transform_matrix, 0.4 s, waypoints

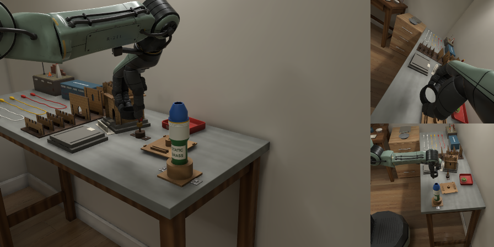R 600 21 143, 1 0 -100, 27 96 0, 48, tips 20 22 149, 31 89 150, 7 89 150, -13 50 69. Base. Camera 34 -608 405, 74 58 -34, 62 -79 -1
matrix: -0.964 0.266 0.011 0.600 0.267 0.964 0.002 0.021 -0.010 0.004 -1.000 0.143; gripper: 0.048; thumb: 0.020 0.022 0.149; index: 0.031 0.089 0.150; middle: 0.007 0.089 0.150; ring: -0.013 0.050 0.069
base: 0.000 0.000 0.000

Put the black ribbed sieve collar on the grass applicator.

matrix: -0.986 0.166 0.001 0.597 0.166 0.986 0.001 -0.051 -0.001 0.001 -1.000 0.206; gripper: 0.033; thumb: 0.022 0.053 0.142; index: 0.030 0.073 0.147; middle: 0.007 0.073 0.146; ring: -0.013 0.052 0.067
